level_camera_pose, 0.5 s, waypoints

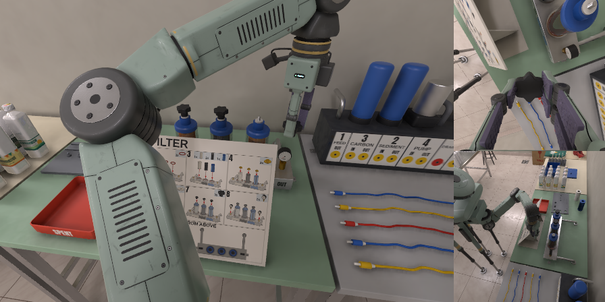R 148 240 413, 0 100 1, 50 -1 86, 37. Base. Camera 544, 0 61 79, 100 0 0
R537560353500600501550499586037 B500500500

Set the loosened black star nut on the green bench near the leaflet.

R545579330500600500595500530029
